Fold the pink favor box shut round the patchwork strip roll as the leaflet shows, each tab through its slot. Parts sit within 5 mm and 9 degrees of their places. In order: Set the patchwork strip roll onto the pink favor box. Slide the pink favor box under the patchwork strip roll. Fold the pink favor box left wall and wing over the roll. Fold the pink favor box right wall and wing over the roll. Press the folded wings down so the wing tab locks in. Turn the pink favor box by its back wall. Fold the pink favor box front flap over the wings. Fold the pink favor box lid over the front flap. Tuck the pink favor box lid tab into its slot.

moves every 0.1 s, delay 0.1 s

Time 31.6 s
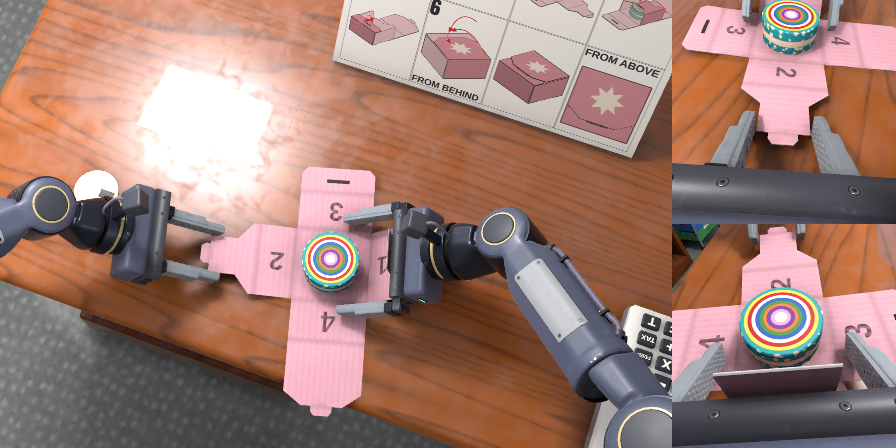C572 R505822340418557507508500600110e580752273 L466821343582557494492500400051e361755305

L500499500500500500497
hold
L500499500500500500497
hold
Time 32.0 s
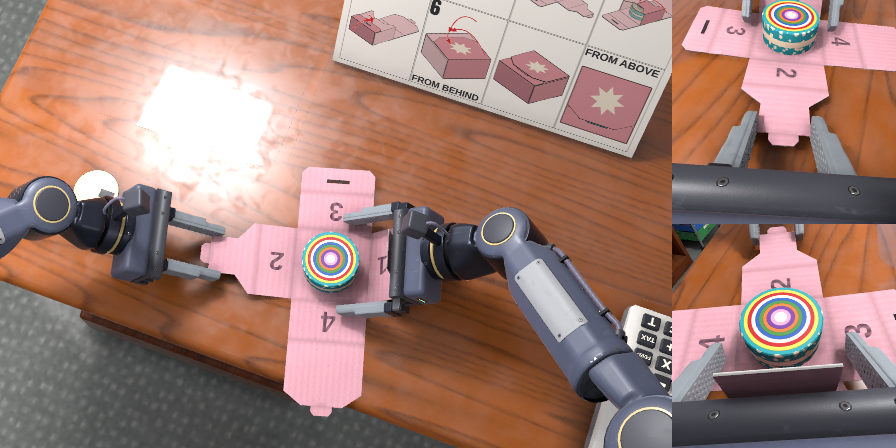C572 R505822340418557507508500600110e580752273 L466821343582557494492500400047e361755305

hold
L503487499
L507475499
L511471499
L515473498e507485500
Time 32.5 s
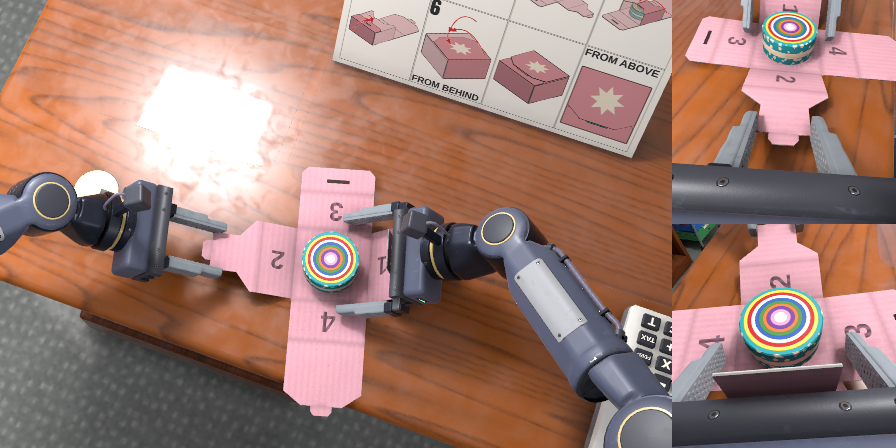C572 R505822340418557507508500600110e580752273 L467816343582558494492500400048e362751304

L519474498
L522477498
L524480498
L526484497
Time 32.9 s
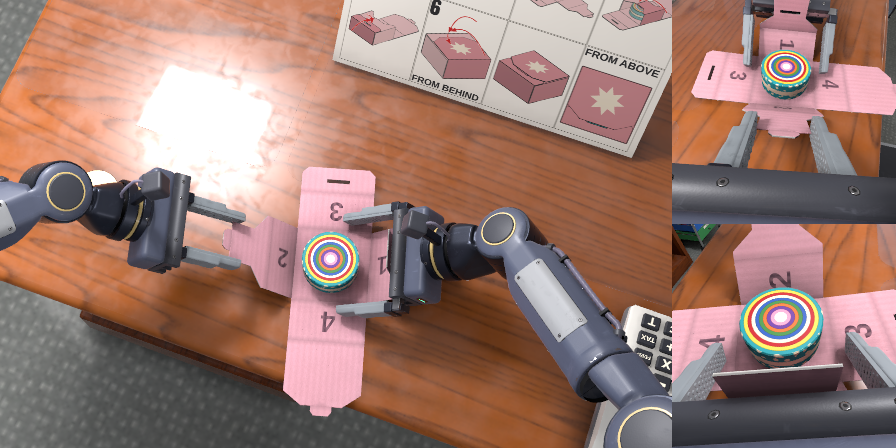C572 R505822340418557507508500600110e580752273 L475805343581558494492500400048e367744305

L528488497
L527491497500500501500
L517496498500500508500
L508499499501500515500e530471499
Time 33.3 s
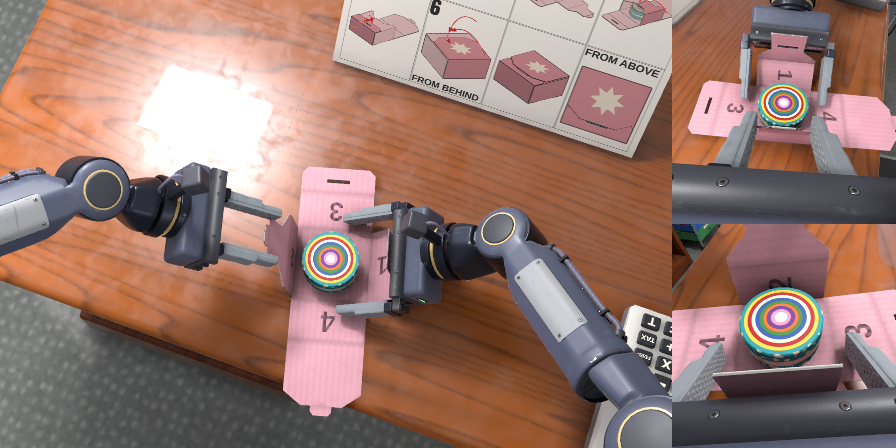C572 R505822340418557507508500600110e580752273 L485800342581558494493500400048e375739309

L504501499502500518500e533469496
L505502499502501518500
L513503498502501519500
L520506498502500519500
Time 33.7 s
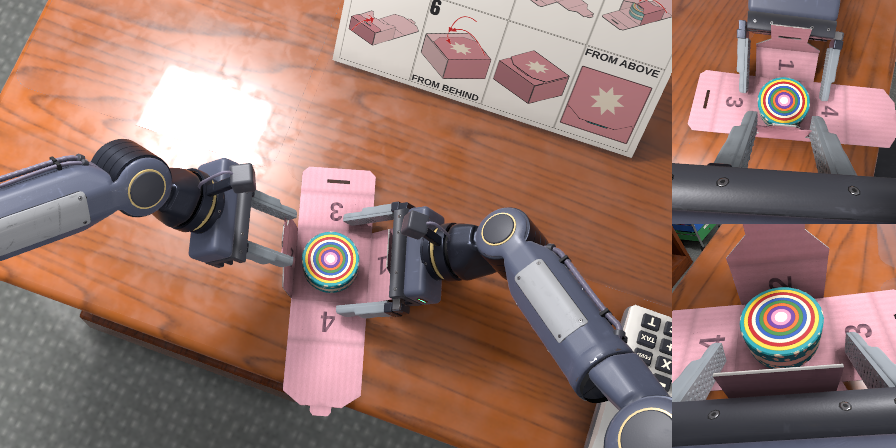C572 R505822340418557507508500600110e580752273 L489800342567574495493499400047e389726308

L520510498502500517500
L513513499501500512500
L504513499500500504500
L496514500499500495500
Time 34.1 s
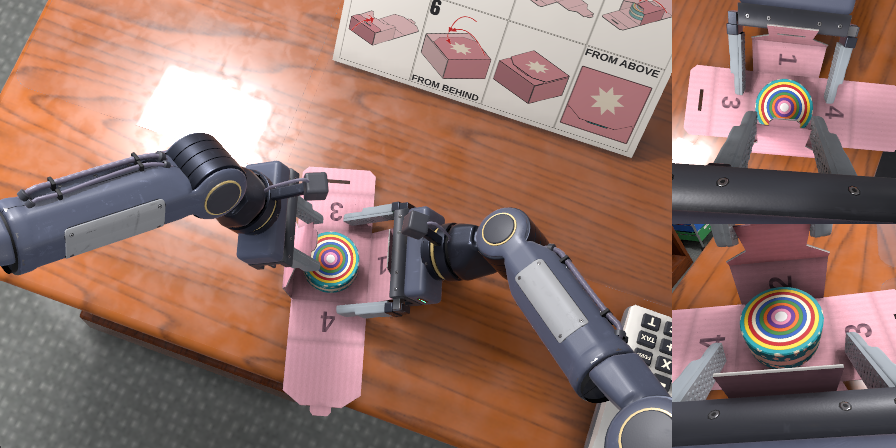C572 R505822340418557507508500600110e580752273 L497803341544590497493500400048e407720308

L491515500499501489500
L491513500499501485540
L491502500498500483540
L488490500498500482540e455526503
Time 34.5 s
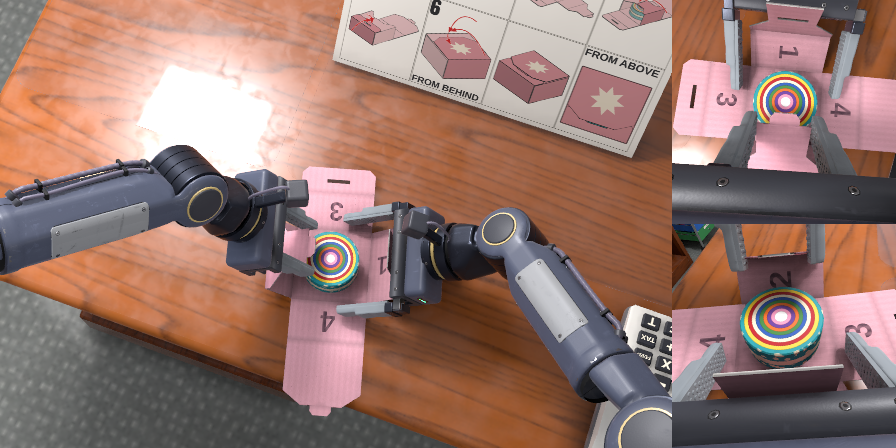C572 R505822340418557507508500600110e580752273 L495809341553585497493500400048e400725311

L485485500498500481540
L481487500498500481540
L478491501498500481527
L474494501498500482500
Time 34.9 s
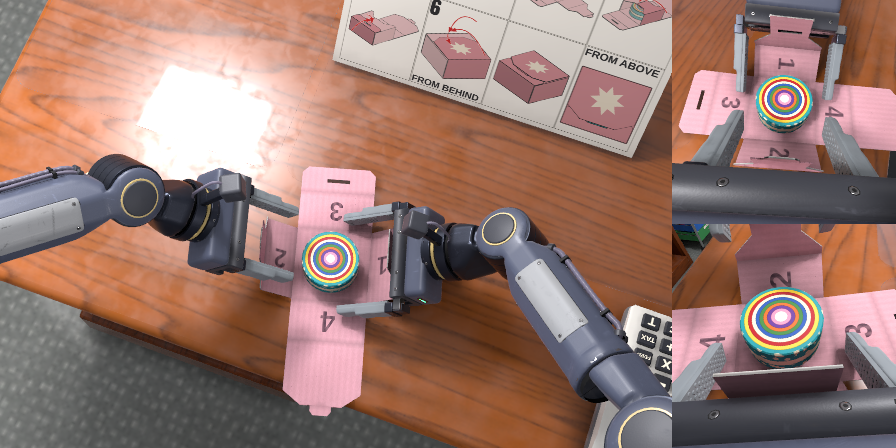C572 R505822340418557507508500600110e580752273 L488805342576565494493500400079e380737311

L466496502499500484500
L461497502502502487500e456542479
L472498501519510491500
L490499500537519495500
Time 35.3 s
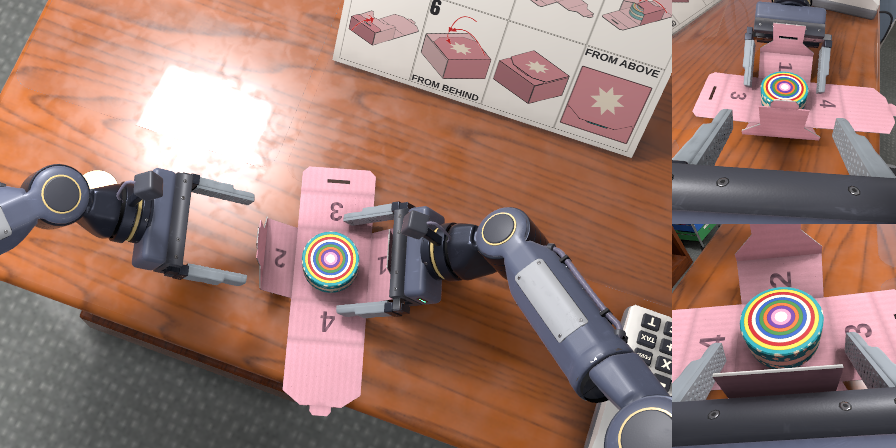C572 R505822340418557507508500600110e580752273 L474803343589546494492502400091e360755304

L500500499545523497500
L501500500547523497500e495530501
L501500500546523496500
L501499499547524496500
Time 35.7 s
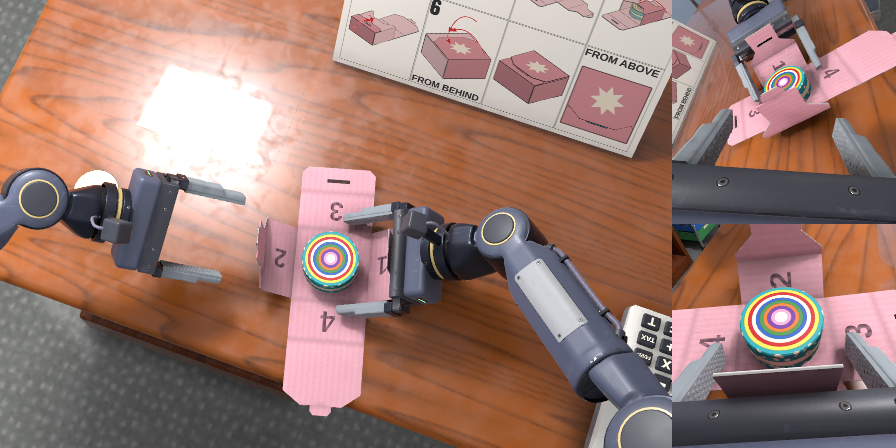C572 R505822340418557507508500600110e580752273 L472803343590544494466558426091e355767302

L500499499547523497500
L502501499544521497500e500527500
L513506498527513498500
L525511497509505499500
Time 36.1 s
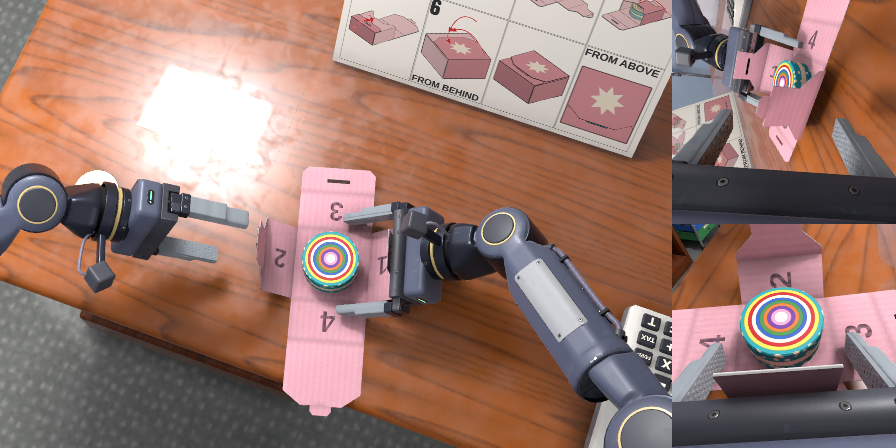C572 R505822340418557507508500600110e580752273 L472803343590544493456590494091e355779302

L531514497
L530513497e520505518
L523504497e516500514
L515496498e510494509
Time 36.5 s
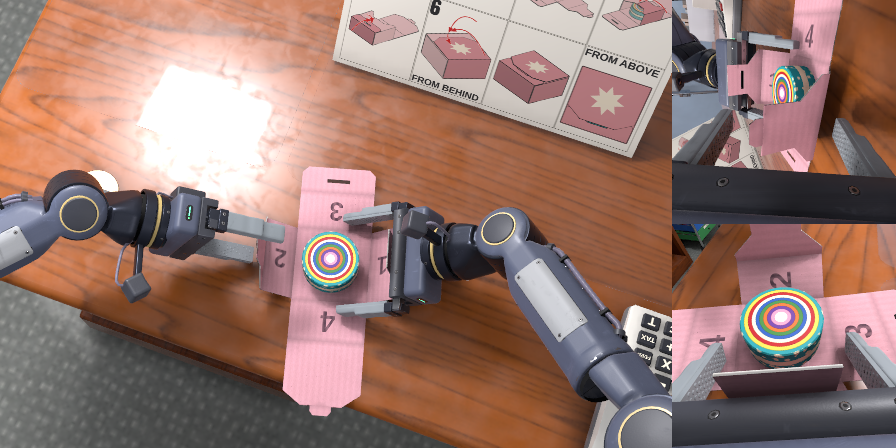C572 R505823340418557507508500600110e580752273 L484808342590543493457590503091e362782309

L508494499e506495505
hold
L500499499
hold
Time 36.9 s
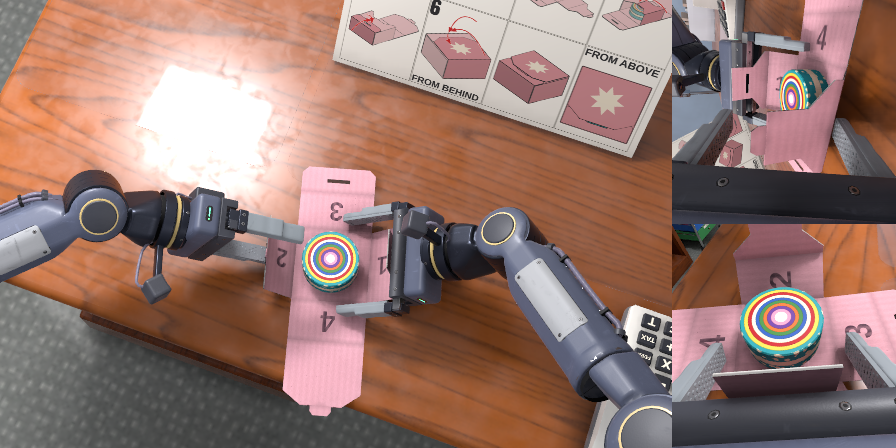C572 R505822340418557507508500600110e580751273 L488807342590544493456590503091e365781312

hold
hold
hold
L501499499
hold
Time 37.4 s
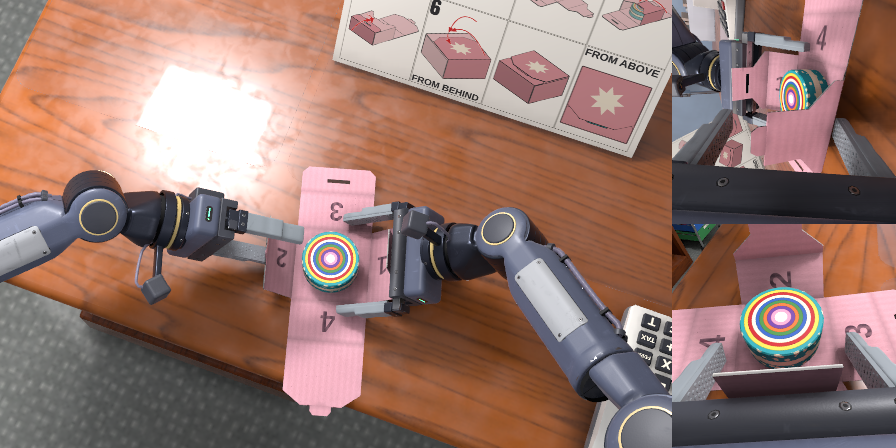C572 R505822340418557507508500600110e580751273 L488807342590544493457590503091e365781312

hold
hold
L500501499
L501502500501500500477
hold
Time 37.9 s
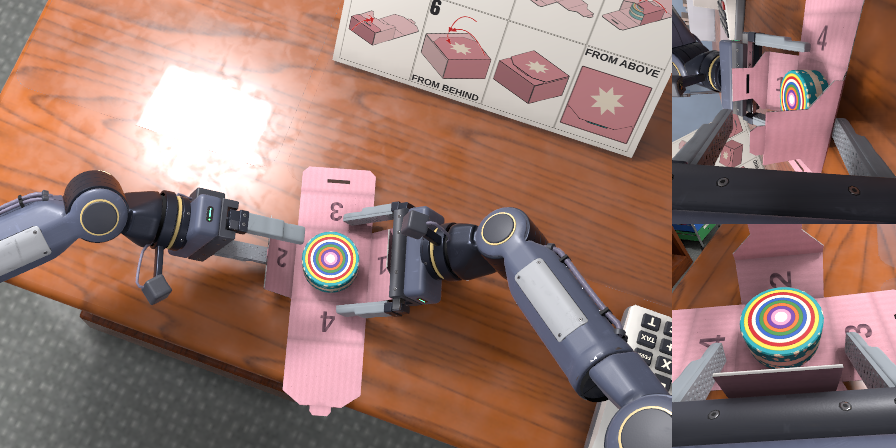C572 R505822340418557507508500600110e580751273 L488807342590544493457590503091e365781312

hold
hold
hold
L500499499
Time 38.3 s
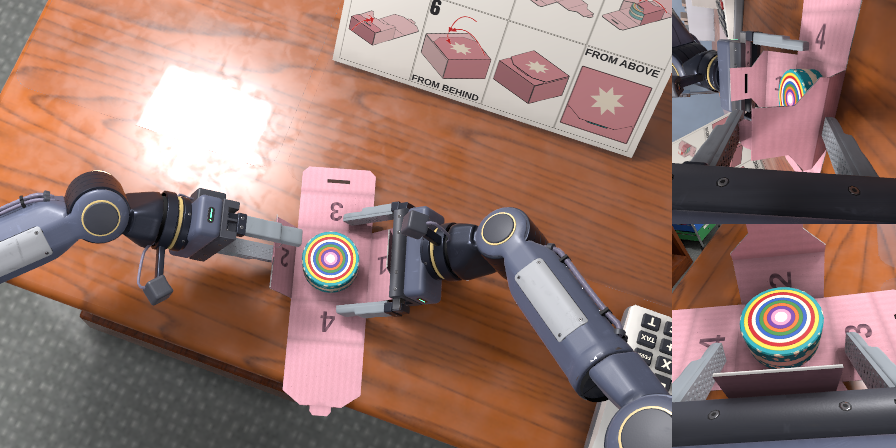C572 R505822340418557507508500600110e580751273 L488808342590544493456590503069e365781312

L499500499500500500492
L498502499
L498503499
L498502499
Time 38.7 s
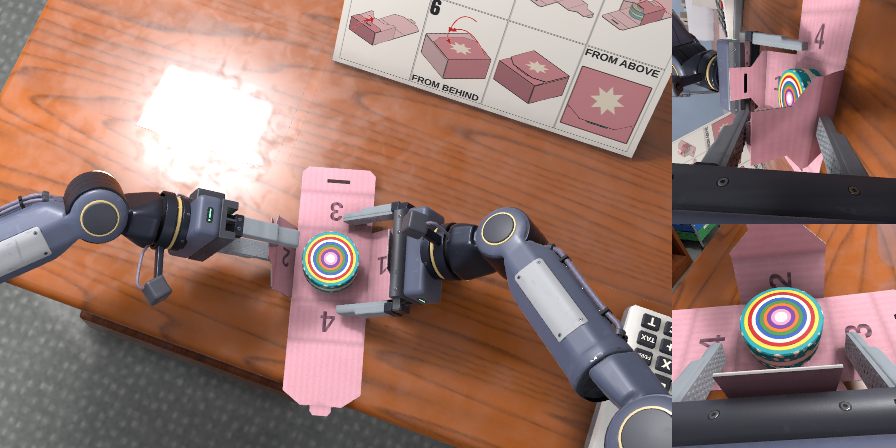C572 R505822340418557507508500600110e580751273 L488808342590544493456590503061e365781312

L499501499
hold
L500500499500500500497
L500500499500500500496
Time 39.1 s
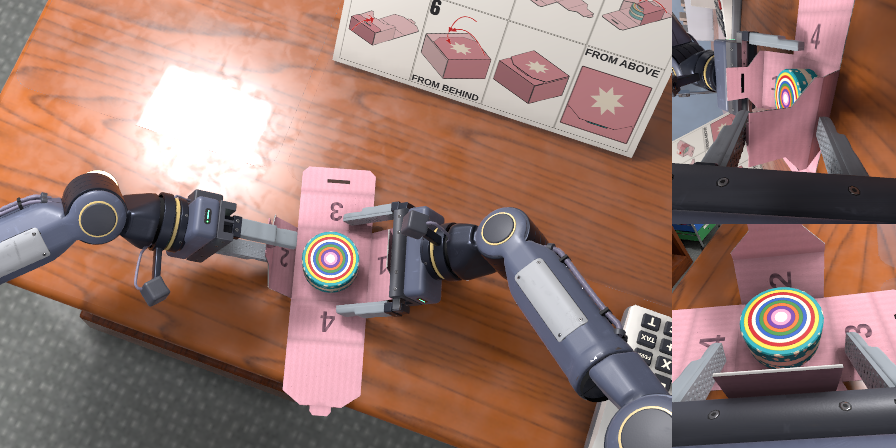C572 R505822340418557507508500600110e580751273 L487809342590544493456590503061e364782311

L500500499500500500508
hold
hold
L501499500
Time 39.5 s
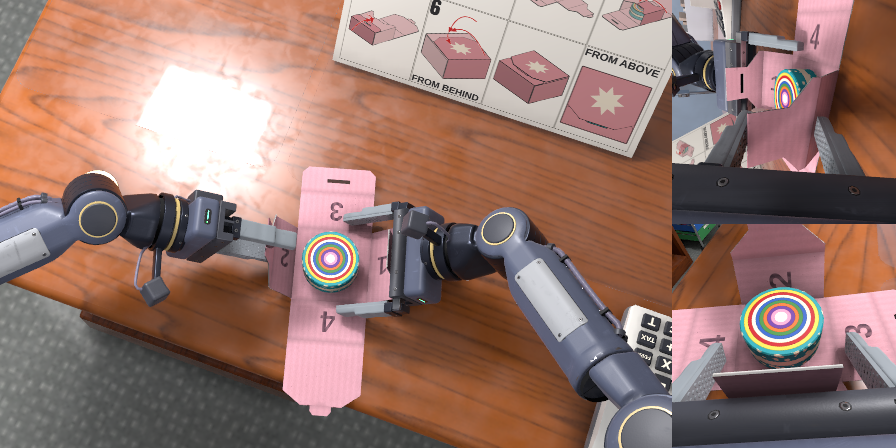C572 R505822340418557507508500600110e580751273 L487809342590544493456590503058e364782311

L501499500500500500524
hold
hold
hold
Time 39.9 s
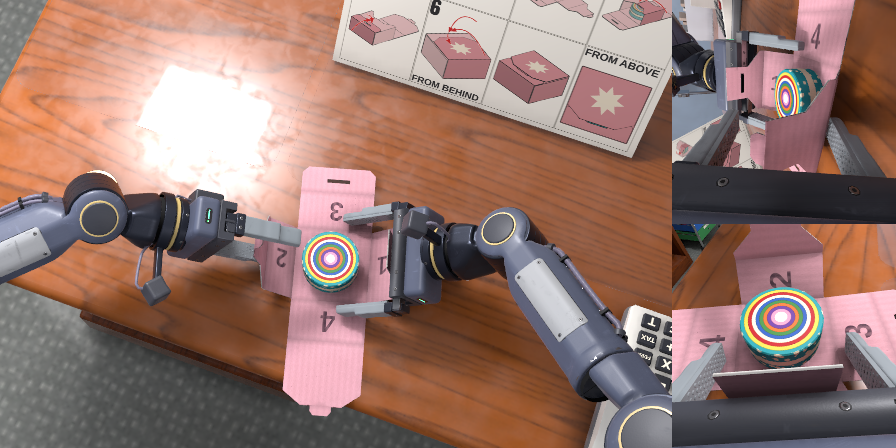C572 R505822340418557507508500600110e580751273 L487809342590544493456590503083e365782311

R503502499 L497498499
R517493498 L483492500
R532481496 L468486502
R539472496 L461482502e478501479
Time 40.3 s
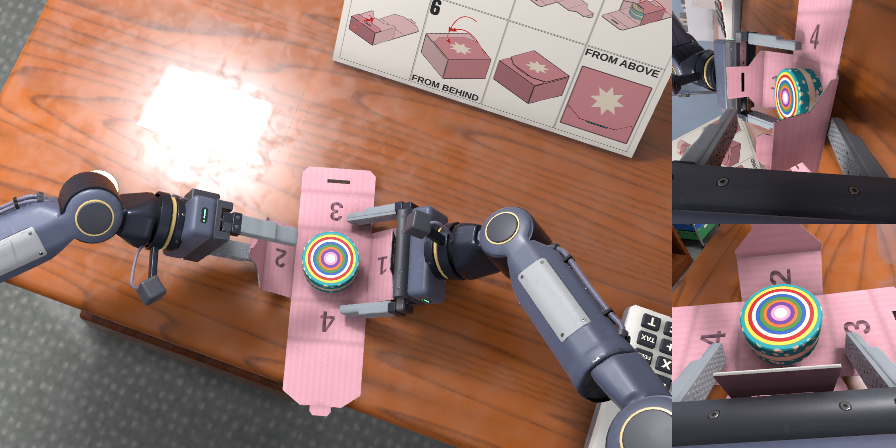C572 R508822340418557506508500600110e580751272 L484808342590544493456590503083e362781310

R541470496 L463483501500500500460
R539472496 L478490501
R537473496503497500460 L492496500
R522485498518487499460e508506491
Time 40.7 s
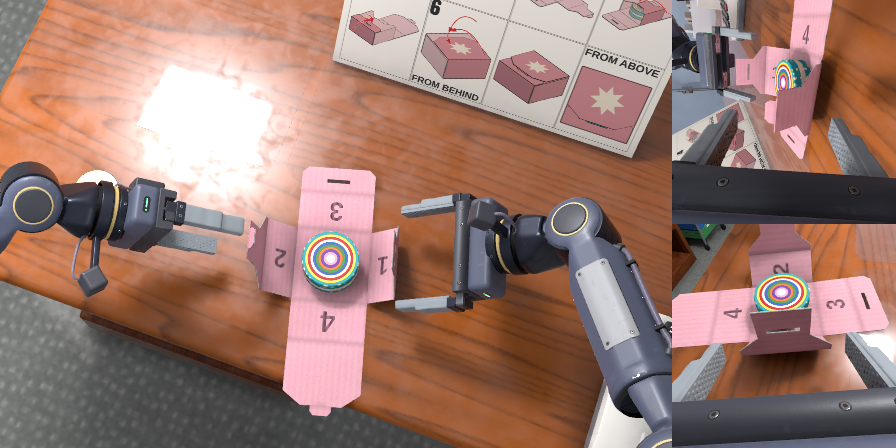C572 R525810339419558507508500600110e583744264 L470802343590544494456590503083e354780302

R508494499534476498460e510516494
R501500499541470497500e510520496
R499500499542470497500
R499499499544469497460
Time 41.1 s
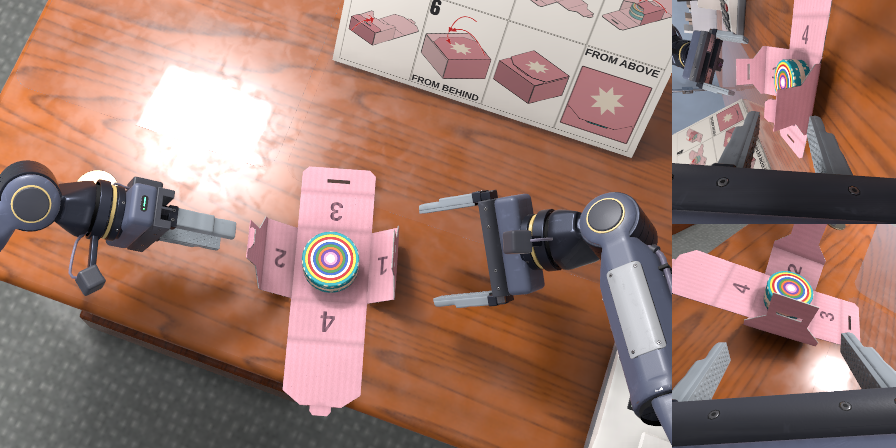C572 R531806338418557506479461590095e586748260 L470802343590544493456590503043e354781301

R500500499544470497460
R500500499543470497460e508522497
R499501499540472496460
R497505500524483496463
